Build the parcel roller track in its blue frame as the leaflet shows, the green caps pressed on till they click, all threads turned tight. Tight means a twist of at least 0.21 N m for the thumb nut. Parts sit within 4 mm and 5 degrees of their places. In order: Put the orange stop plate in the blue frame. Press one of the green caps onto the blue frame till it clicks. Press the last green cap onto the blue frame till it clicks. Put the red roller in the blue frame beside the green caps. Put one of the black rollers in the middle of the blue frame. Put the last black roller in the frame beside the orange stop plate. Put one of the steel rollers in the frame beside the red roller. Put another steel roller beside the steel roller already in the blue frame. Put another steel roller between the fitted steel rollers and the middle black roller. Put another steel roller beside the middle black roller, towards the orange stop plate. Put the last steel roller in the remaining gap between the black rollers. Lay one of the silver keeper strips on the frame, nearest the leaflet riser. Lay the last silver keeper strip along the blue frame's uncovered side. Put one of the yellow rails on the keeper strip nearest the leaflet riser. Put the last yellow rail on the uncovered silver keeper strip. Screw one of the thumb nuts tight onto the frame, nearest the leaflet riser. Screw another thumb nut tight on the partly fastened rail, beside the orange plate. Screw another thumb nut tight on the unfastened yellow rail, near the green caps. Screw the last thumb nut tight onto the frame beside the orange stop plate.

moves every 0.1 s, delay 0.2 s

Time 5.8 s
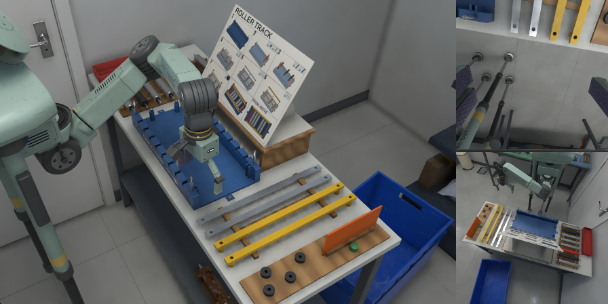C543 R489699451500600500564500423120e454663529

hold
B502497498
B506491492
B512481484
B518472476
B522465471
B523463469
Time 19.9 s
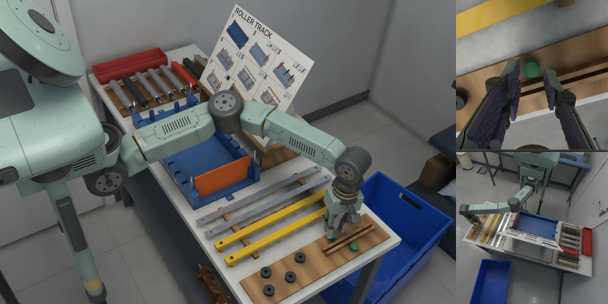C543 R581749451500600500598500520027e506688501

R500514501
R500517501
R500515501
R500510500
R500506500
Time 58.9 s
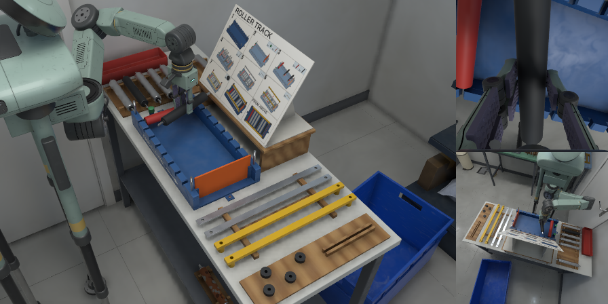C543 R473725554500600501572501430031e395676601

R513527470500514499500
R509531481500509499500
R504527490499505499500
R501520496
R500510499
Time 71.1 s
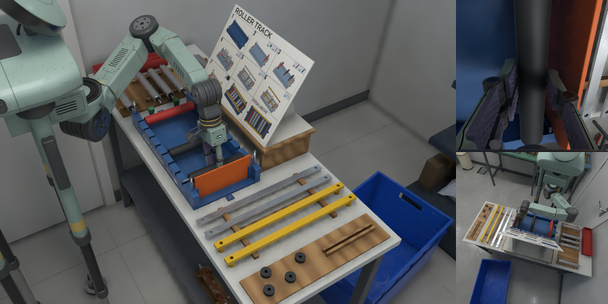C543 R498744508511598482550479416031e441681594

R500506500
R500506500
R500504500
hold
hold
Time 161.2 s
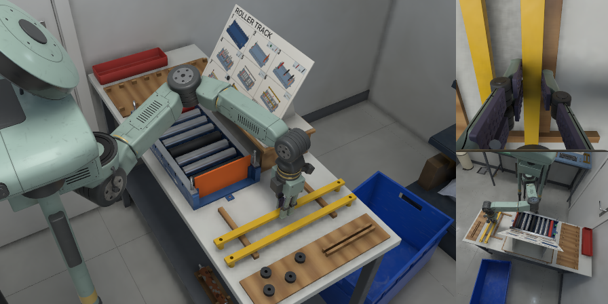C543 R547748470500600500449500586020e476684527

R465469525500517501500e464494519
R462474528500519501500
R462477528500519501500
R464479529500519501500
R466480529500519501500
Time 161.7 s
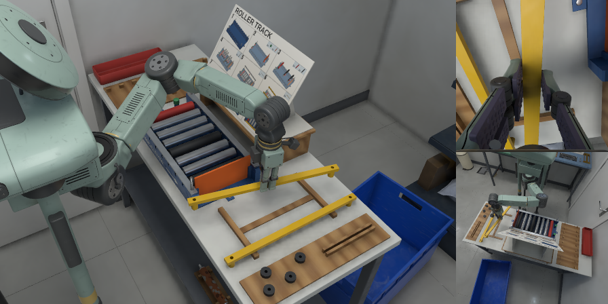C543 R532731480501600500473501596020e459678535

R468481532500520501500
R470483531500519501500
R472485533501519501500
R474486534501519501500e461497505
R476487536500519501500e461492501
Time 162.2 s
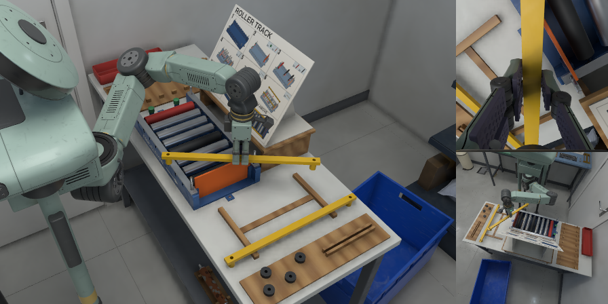C543 R514721495501600499508501600020e439681542

R479488536500519500500e463491499
R482491538500519500500e469499500
R484493541500519500500e472497498
R488495543500518500500e477499498
R491497545501519500500e480494496
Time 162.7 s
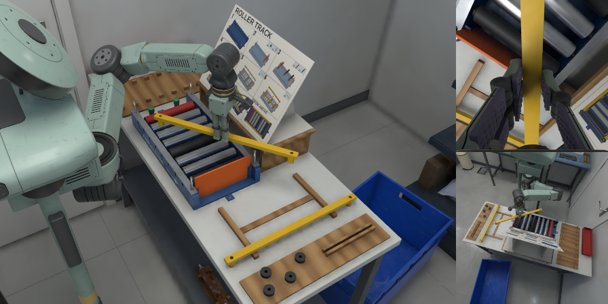C543 R502715514500600499542500591020e421679543

R493499545501519500500e485496497
R494500545501519500500e490503500
R494502545501518500500e493505501
R495505543501518500500e493498498
R496510537501515500500e494500499
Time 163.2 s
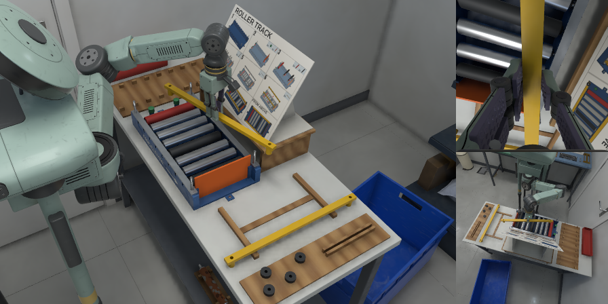C543 R497713537500600499570500571020e411679542

R497516529501512500500e496508502
R499519517501507500500
R500516508500503500500
R500509501
R500503500
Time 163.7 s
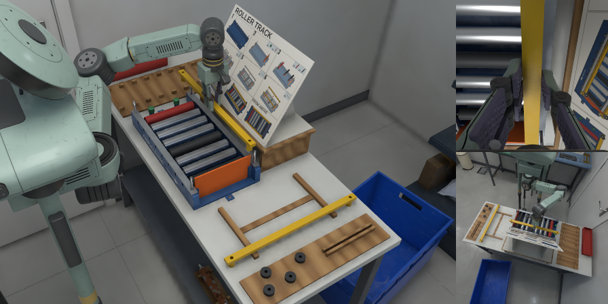C543 R495720554500600500585500552020e409682543

hold
hold
R506500503
R511500506
R512500507
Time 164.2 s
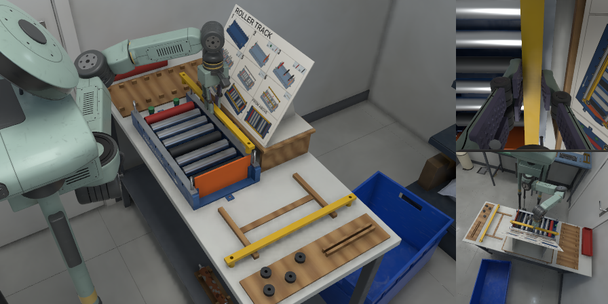C543 R495722554500600499586500552020e408683543

R510500506
R506499503
R503499501
R501501501
R501504500
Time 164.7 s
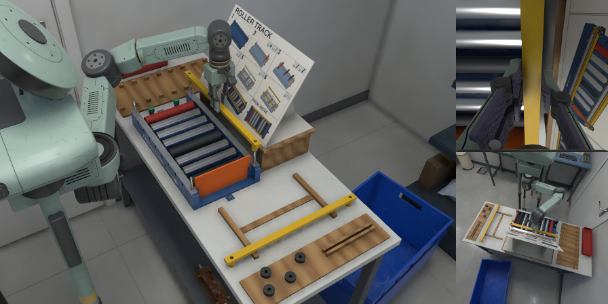C543 R500722557500600499586500552020e414683544

R500506500
R500506500
R500504500
hold
hold
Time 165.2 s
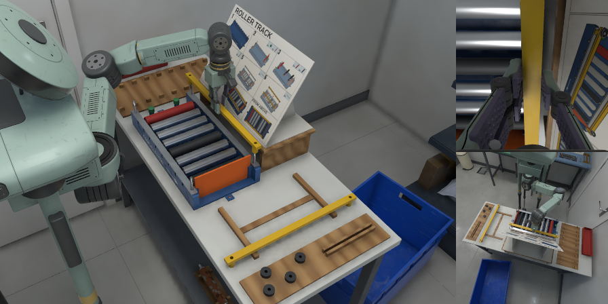C543 R501725557500600499586500552020e414684544

hold
R500506500
R500513500
R500512499
R501505498
R499500498
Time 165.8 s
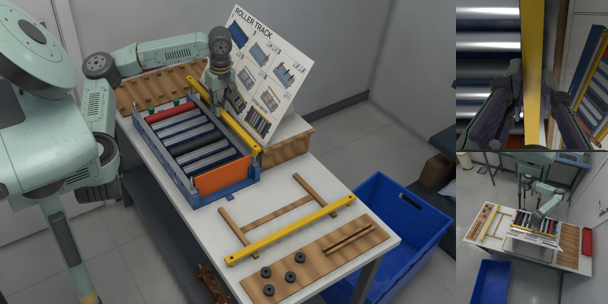C543 R501729557500600499586500551020e413686545

R497500499
R497499501
R498499503
R500499503
R502500502
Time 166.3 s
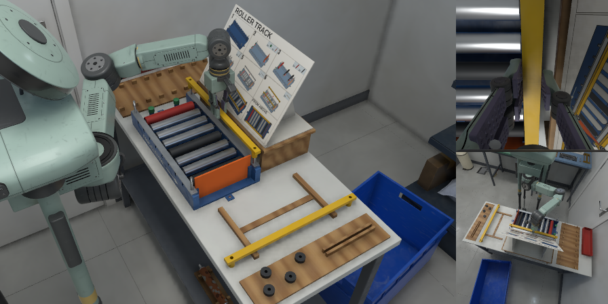C543 R500729557501600500586500551020e412687545

R503500500
R502500498
hold
R499499500
hold
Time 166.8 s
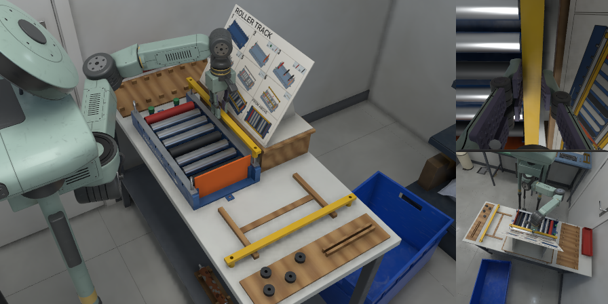C543 R501730557500600499586501551020e414687545

R499499500
R499500500
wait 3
R500505500
R500511500
R500514500
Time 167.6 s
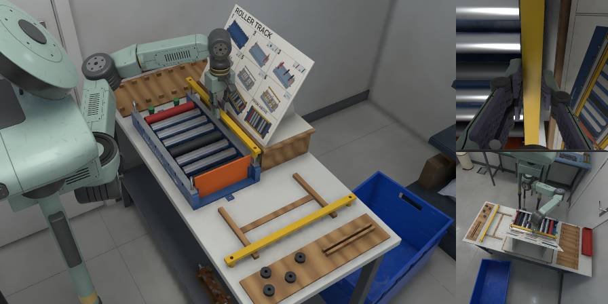C543 R500730557500600499586500552020e413687545

R500513500
R500510500
R500507500
hold
hold
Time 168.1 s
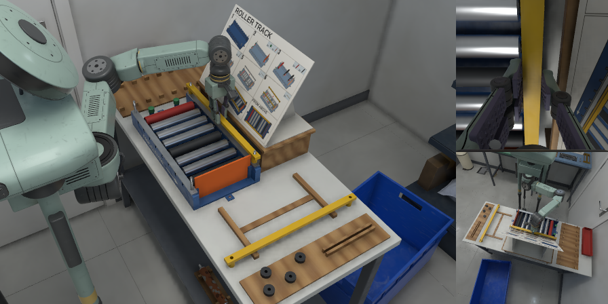C543 R501736557500600499586500552020e412690546

hold
R500500500500501500510
R500500500500501500505
R500500500500500500500
hold
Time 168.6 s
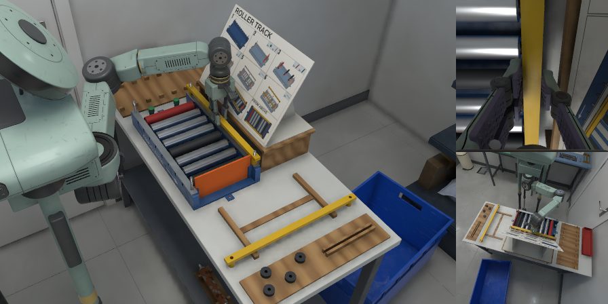C543 R501737557500600500586500551021e412690546

hold
hold
R501488496500498500500
R503478489500496500505
R507478476500491500500
R511487464500486500500
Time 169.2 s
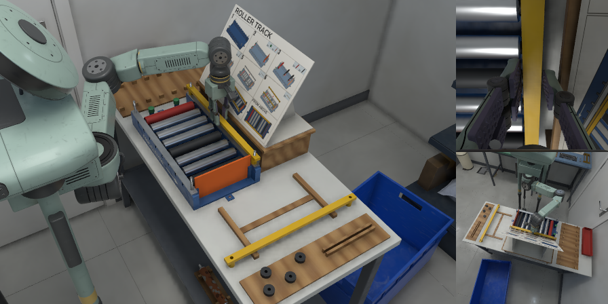C543 R501735557500600499585500552025e412690546

R514494457500483500500
R515498455500482500500
R514500455500481500500
R515501454499481500500
R516501455499481500500
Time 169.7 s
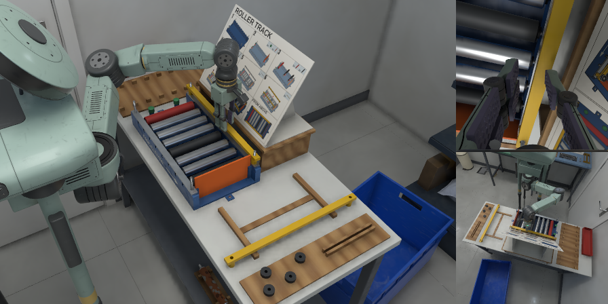C543 R506728539500600500570500571030e417682544

R518501454499481500500
R518501456500481500500
R519502455500481500500e532499497
R520502458500481500500e534505498
R521503458499481500500e535502495
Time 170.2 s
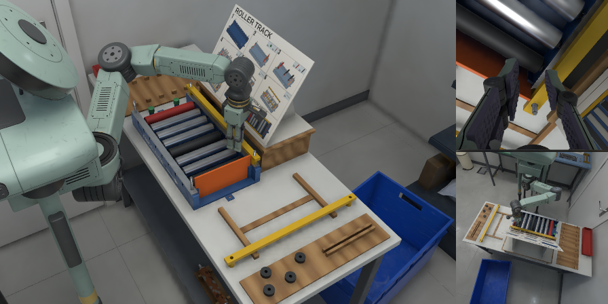C543 R515729515500600500542500591030e429675542

R522504459500481500500e537504494
R523504459500482499500e538504491
R525505460499482499500e538499487
R525505461499481500500e539503486
R527505461500481500500e542509485
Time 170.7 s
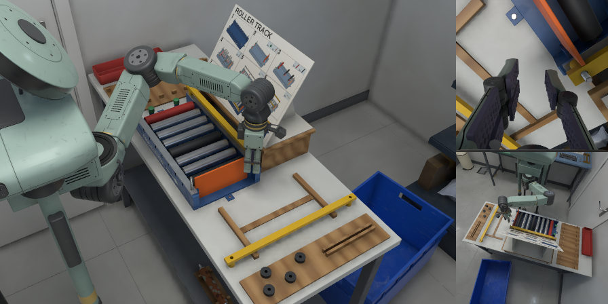C543 R526731494500600500510500600030e448677539

R529507463500481500500e541506481
R530507464500481499500e538500477
R530507463500481499500
R529510463500482499500
R528514466500483499500
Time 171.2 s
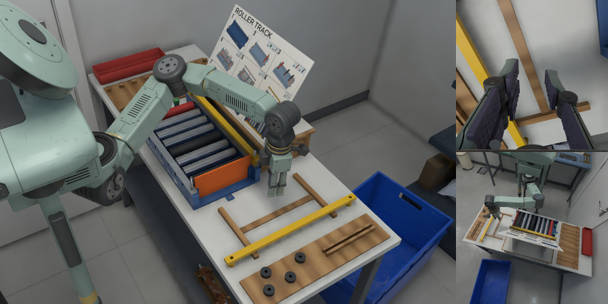C543 R541734474499600500476500597030e469678529

R523519473500486499500
R517523480500490499500
R509522490499495499500
R503518496499498499500
R500510500
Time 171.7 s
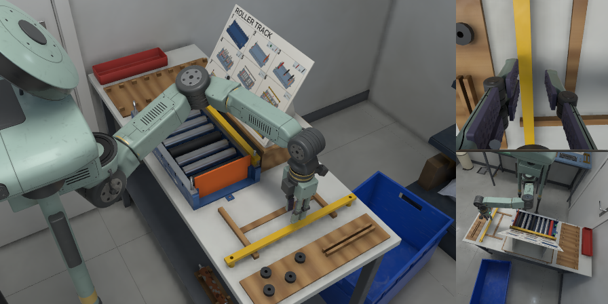C543 R553742458499600500451499587030e485680517

hold
R500500500500500500500
hold
R500501500
R500507500
R500513500
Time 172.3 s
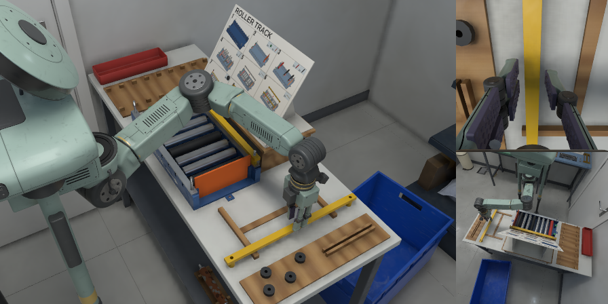C543 R554747457500600500449500586030e486682517

R500515500
R500513500500499500500
R500509500
R500505500
hold
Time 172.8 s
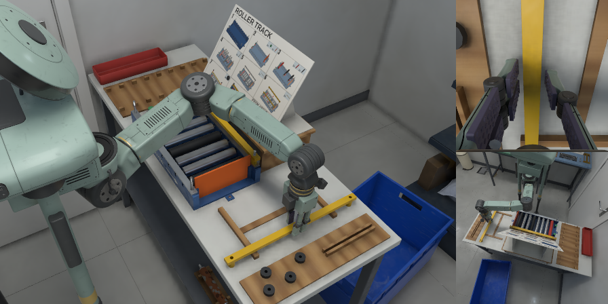C543 R554753457500600500448500586030e487685517

R500501500
R500500500500500500479
hold
hold
hold
hold
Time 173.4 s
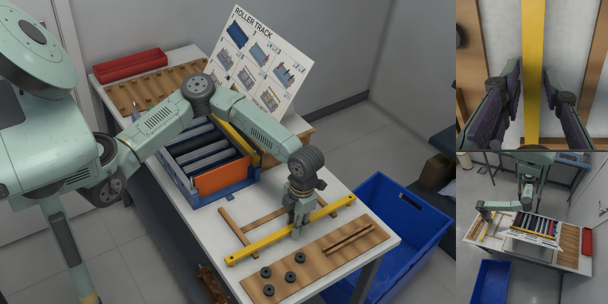C543 R554754457500600500448500586025e487685517

hold
hold
hold
R498487501500501500500
R494473503500502500500
R483464508500506500500
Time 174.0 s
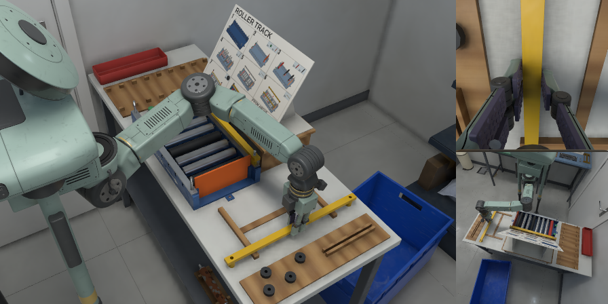C543 R554754457500600500448500586020e487685517

R471465513500511500500
R461470519500514500500
R454475522500516501500
R452479523500517501500
R452481523500518501500e458500526
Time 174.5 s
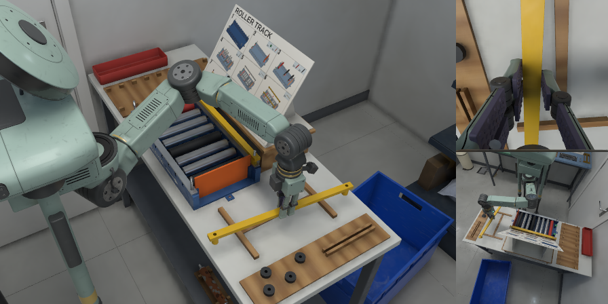C543 R543738462501600500461501592020e476677524

R451481524500518501500
R451482526500518501500
R451483526500519501500
R452484526500519501500
R452485527501519501500
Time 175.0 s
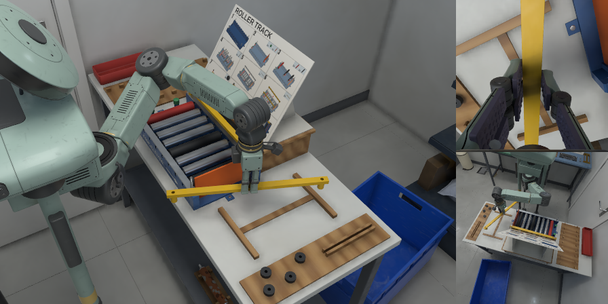C543 R518728474501600500491501600020e453677537

R452486528501519501500e447508511
R452487529500519502500e441503506
R454488530500519502500e436497500
R455490531500519501500e434498495
R457492531500519501500e433495488
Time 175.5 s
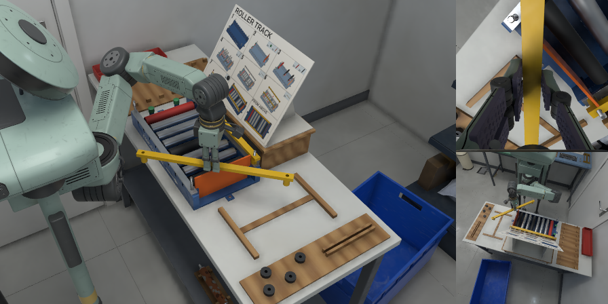C543 R496721487501600500522500597020e425681544

R458494533500519501500e431494481
R459496534500519501500e436500479
R461498534500519500500e442504477
R462499535500520500500e445501472
R464500534500519501500e449494467
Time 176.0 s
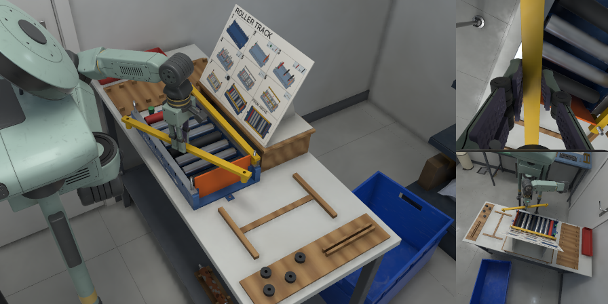C543 R472717505500600500557500582020e391680537

R465501533501518501500e455494466
R470504528501515500500e466501473
R474507524501513500500e473501476
R483510516500508501500e483503486
R490511510500505501500e491506494
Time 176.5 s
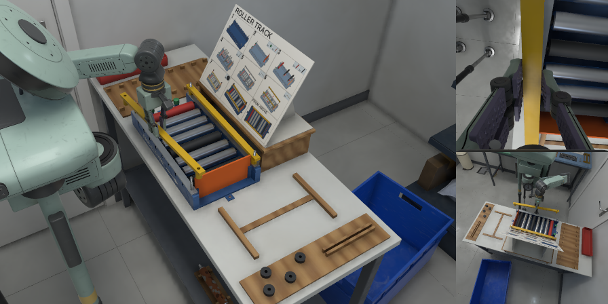C543 R453718521500600500581500559020e366681522

R496508505e496506499
hold
hold
hold
hold
